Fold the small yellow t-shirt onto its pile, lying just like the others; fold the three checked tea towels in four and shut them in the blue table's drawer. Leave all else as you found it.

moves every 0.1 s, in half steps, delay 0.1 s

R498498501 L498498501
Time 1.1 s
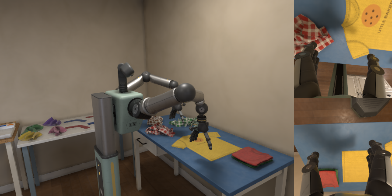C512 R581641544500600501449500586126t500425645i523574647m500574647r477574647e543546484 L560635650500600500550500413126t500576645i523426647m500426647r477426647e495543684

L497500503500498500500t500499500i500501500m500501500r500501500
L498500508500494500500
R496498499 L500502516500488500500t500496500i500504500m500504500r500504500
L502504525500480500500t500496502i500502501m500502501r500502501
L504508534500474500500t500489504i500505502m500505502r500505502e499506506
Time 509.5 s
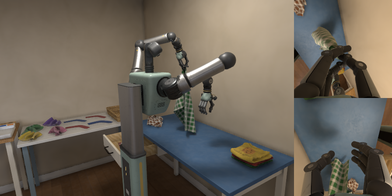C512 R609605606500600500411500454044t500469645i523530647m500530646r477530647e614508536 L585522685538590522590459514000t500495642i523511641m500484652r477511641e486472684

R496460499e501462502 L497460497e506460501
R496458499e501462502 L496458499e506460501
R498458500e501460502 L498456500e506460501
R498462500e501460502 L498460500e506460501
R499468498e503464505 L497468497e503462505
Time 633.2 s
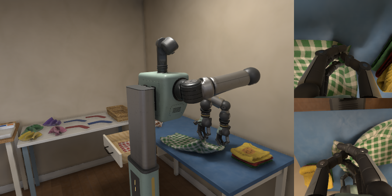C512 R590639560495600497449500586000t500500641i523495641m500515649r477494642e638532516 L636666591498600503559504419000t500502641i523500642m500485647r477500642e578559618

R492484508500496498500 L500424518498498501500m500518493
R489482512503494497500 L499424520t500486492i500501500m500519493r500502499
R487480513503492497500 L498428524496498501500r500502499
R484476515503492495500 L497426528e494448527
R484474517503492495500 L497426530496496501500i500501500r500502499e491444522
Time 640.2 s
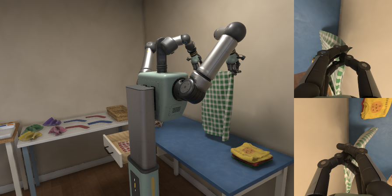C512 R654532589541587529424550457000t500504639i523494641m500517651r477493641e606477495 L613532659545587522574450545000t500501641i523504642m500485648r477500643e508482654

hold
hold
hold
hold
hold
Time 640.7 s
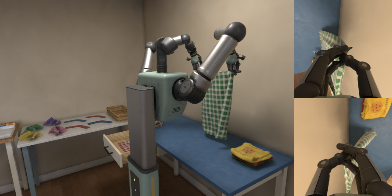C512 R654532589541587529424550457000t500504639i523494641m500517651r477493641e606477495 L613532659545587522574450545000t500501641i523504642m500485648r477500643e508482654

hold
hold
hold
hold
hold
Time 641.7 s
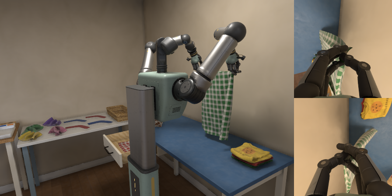C512 R654532589541587529424550457000t500504639i523494641m500517651r477493641e606477495 L613532659545587522574450545000t500501641i523504642m500485648r477500643e508482654

hold
hold
hold
hold
hold
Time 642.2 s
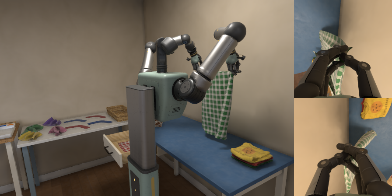C512 R654532589541587529424550457000t500504639i523494641m500517651r477493641e606477495 L613532659545587522574450545000t500501641i523504642m500485648r477500643e508482654

hold
hold
hold
hold
hold
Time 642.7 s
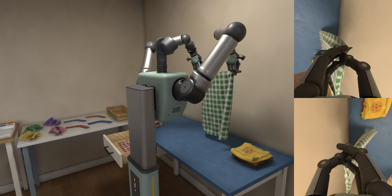C512 R654532589541587529424550457000t500504639i523494641m500517651r477493641e606477495 L613532659545587522574450545000t500501641i523504642m500485648r477500643e508482654

hold
B501502500
B506511500
B514524500
B520535500
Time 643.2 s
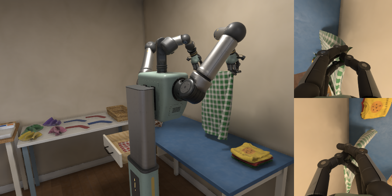C512 R654532590541586529424550458000t500504639i523494641m500517651r477493641e606477501 L613532660545587523574450545000t500501641i523504642m500485648r477500643e508482659

L494506525498498500500 B522538500
B518531500
B510517500
hold
hold
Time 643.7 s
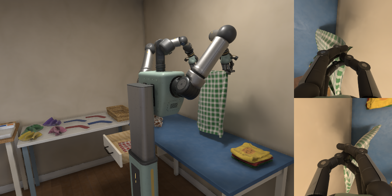C512 R653533614541587527425549457000t500504639i523494641m500517651r477493641e606477515 L612534684545587521574451546000t500501641i523504642m500485648r477500643e507482674

hold
hold
hold
hold
hold
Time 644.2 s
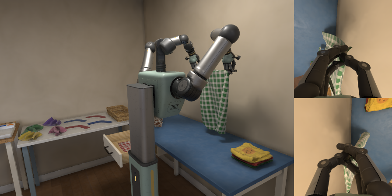C512 R654532607541586529424550458000t500504639i523494641m500517651r477493641e606477515 L613532677545587523574450545000t500501641i523504642m500485648r477500643e508482673

hold
hold
R497496485500500500500 L497494485502500500500
R499500494500500500500
R504506501 L501500504
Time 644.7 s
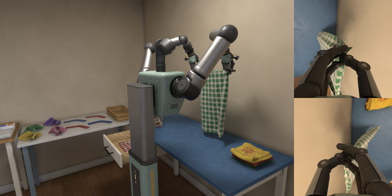C512 R653532608541587529425550457000t500504639i523494641m500517651r477493641e606477515 L612532677545587523574450544000t500501641i523504642m500485648r477500643e508482673

R507508504 L504502511
R509512504 L506500510
R512518503 L509496506
R514522501 L511494505
R518524500 L513494505
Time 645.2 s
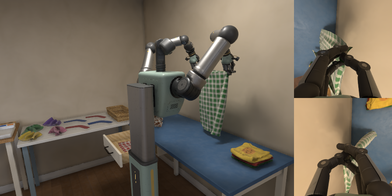C512 R655535611541587529425550457000t500504639i523494641m500517651r477493641e608478517 L615532680545587523574450545000t500501641i523504642m500485648r477500643e510482673

R518524502 L513496507
R514522501 L511498507
R510514500 L507498506t500485491
R507508497 L501496504
hold
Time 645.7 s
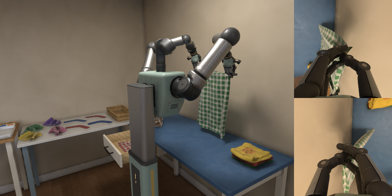C512 R659540612541587529425550457000t500504639i523494641m500517651r477493641e610480518 L618531681544587522575450545000t500501641i523504642m500485648r477500643e513482672

Lr500505498
hold
hold
hold
hold
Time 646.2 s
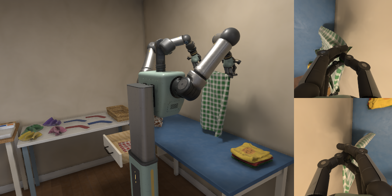C512 R658540612541587529425550457000t500504639i523494641m500517651r477493641e610480518 L618531681545587523574450544000t500501641i523504642m500485648r477500644e513482672

hold
hold
hold
R501502494
hold
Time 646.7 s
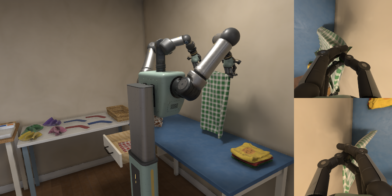C512 R658540612541587529425550457000t500504639i523494641m500517651r477493641e610480518 L618531681545587523574450544000t500501641i523504642m500485648r477500644e513482672

hold
hold
hold
hold
hold
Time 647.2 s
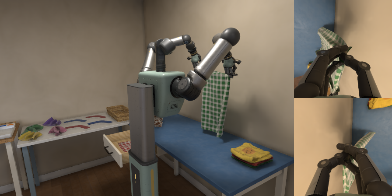C512 R659540612541587529425550457000t500504639i523494641m500517651r477493641e610480518 L618531681545587523574450544000t500501641i523504642m500485648r477500644e513482672

hold
hold
hold
hold
hold
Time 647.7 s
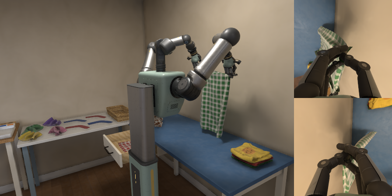C512 R659540612541587529425550457000t500504639i523494641m500517651r477493641e610480518 L618531681545587523574450544000t500501641i523504642m500485648r477500644e513482672

hold
hold
hold
hold
hold
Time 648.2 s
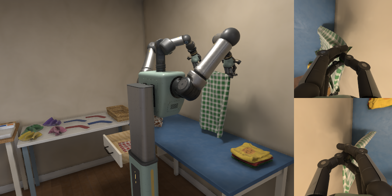C512 R659540612541587529425550457000t500504639i523494641m500517651r477493641e610480518 L618531681545587523574450544000t500501641i523504642m500485648r477500644e513482672

hold
hold
hold
hold
hold
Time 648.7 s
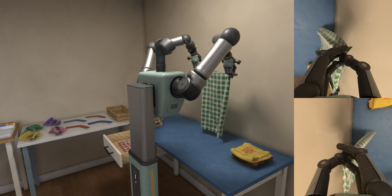C512 R659540612541587529425550457000t500504639i523494641m500517651r477493641e610480518 L618531681545587523574450544000t500501641i523504642m500485648r477500644e513482672

hold
hold
hold
hold
hold
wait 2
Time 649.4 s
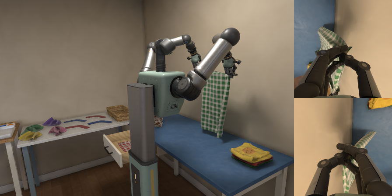C512 R659540612541587529425550457000t500504639i523494641m500517651r477493641e610480518 L618531681545587523574450544000t500501641i523504642m500485648r477500644e513482672

R501502494498498500500 L498500501
R503504495497494497500
R508504494493488494500 L500502502
R508504494489484493500 L501504502
R510506494487478493500 L503506505
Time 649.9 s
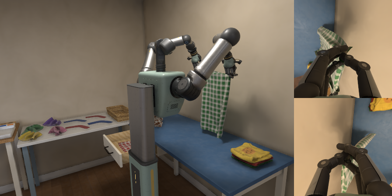C512 R659540612541587529430550449000t500504639i523494641m500517651r477493641e610480519 L619532681545587523574450544000t500501641i523504642m500485648r477500644e513482672

R512508494486474491500 L503508505498498500500
R512508493484474488500 L503508505
R512506493484474488500 L505506505
R510506492484474490500r500500501 L503506505
R511506490486474491500 L503506505500496500500
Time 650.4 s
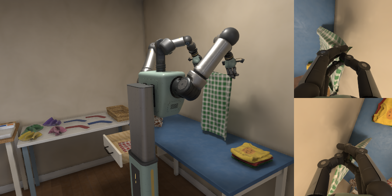C512 R662542613541587528453547425000t500504639i523494641m500517651r477492641e609479520 L621534681545587522574450545000t500501641i523504642m500485648r477499644e515483672

R511506490486476491500e511510505 L503506505
R511506490488480491500i500499500 L501506504
R510506492491486494500 L501504504
R508504492493492496500
R504502493 L495500503
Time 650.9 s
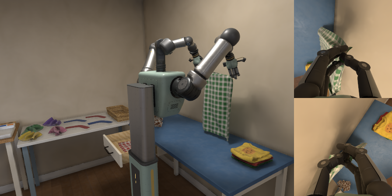C512 R664543612541587528467543416000t500504639i523493641m500517651r477492641e610480520 L623535682544587522574451546000t500501641i523504642m500485649r477499644e517483672

R502502492498500500500
hold
hold
hold
hold
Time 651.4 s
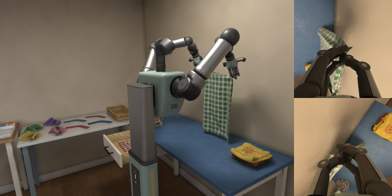C512 R663543612541587528467543416000t500504639i523493641m500517651r477492641e610480520 L622535682544587522574451546000t500501641i523504642m500485649r477499644e517484672

hold
hold
hold
hold
hold
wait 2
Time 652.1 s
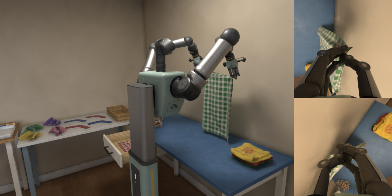C512 R663543612541587528467543416000t500504639i523493641m500517651r477492641e610480520 L622535682544587522574451546000t500501641i523504642m500485649r477499644e517484672

hold
hold
hold
R498504491 L491504504
R492510492500506500500 L485510505
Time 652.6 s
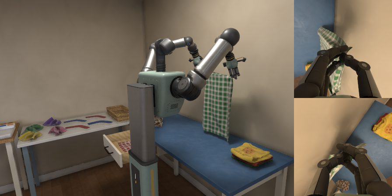C512 R663543612541587528467543416000t500504639i523493641m500517651r477492641e610480520 L622536682544587522574451546000t500501641i523504642m500485649r477499644e516484673

R483518494501512504500 L474518504500498502500
R473528492503514507500 L467528502497498503500
R466534486502512509500 L460536495497500505500
R464538479500510508500 L458540488497500505500
R463540473496508507500 L458538480497498505500e480510514
